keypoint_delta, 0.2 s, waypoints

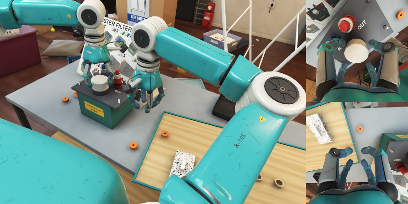R 2 390 464, -1 100 0, -23 0 97, 33, tips 0 -23 123, 23 0 123, 0 23 123, -23 0 123. L -161 389 588, -1 100 0, 87 1 -50, 73, tips 0 43 123, 43 0 123, 0 -43 123, -43 0 123. Base. Camera 566, 4 63 77, 100 -6 0

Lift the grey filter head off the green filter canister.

R500501500499500505501500496i500500500m500500500r500500500 L500523501496500502504501498t500500500i500500500m500500500r500500500
